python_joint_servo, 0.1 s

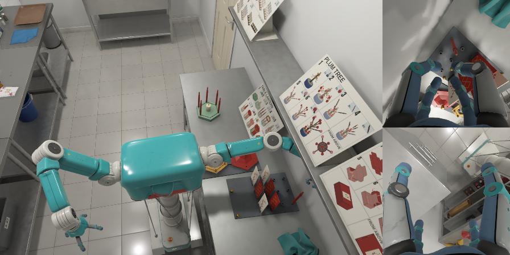R joints 12 144 0 118 -35 78 109, 293 -385 1284, 0 0 -100, 0 100 0, 126, tips 0 -73 123, 72 0 123, 0 72 123, -72 0 123. L joints 27 109 -47 49 -63 88 -56, 239 805 1160, 1 0 -100, 98 -18 1, 27, tips 0 20 123, 19 0 123, 0 -20 123, -19 0 123. Torso joints 560. Base. Camera 652 29 2451, -58 12 -81, 20 98 0
right.servo_j([0.205, 2.519, -0.005, 2.055, -0.619, 1.364, 1.906])
right.gripper.move(0.126)
right.move_thumb(0.000, -0.073, 0.123)
right.move_index(0.072, 0.000, 0.123)
right.move_middle(0.000, 0.072, 0.123)
right.move_ring(-0.072, 0.000, 0.123)
left.servo_j([0.477, 1.896, -0.823, 0.847, -1.095, 1.538, -0.977])
left.gripper.move(0.027)
left.move_thumb(0.000, 0.020, 0.123)
left.move_index(0.019, 0.000, 0.123)
left.move_middle(0.000, -0.020, 0.123)
left.move_ring(-0.019, 0.000, 0.123)
torso.move(0.560)
base.move(0.000, 0.000, 0.000)

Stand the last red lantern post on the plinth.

right.servo_j([0.204, 2.519, -0.004, 2.054, -0.619, 1.363, 1.906])
left.servo_j([0.488, 1.848, -0.815, 0.884, -1.135, 1.500, -0.925])
left.move_ring(-0.020, 0.000, 0.123)
base.move(0.000, 0.000, 0.001)
